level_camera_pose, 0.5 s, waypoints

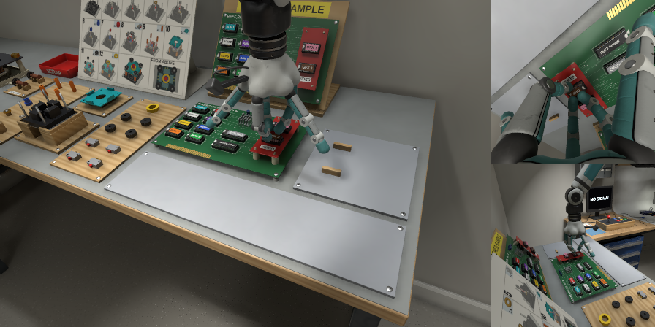R 22 345 509, 0 100 -1, 46 0 89, 15, tips 0 -15 146, 111 -36 131, 9 13 146, -9 13 146, -112 -37 130. Camera 406, -5 64 77, 100 7 0
R505586377500600499546500589015t500500500i500500500m500500500r500500500l500500500

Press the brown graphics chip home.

R505589377500600499546500589012t500501500i498501501m499499500l502501502
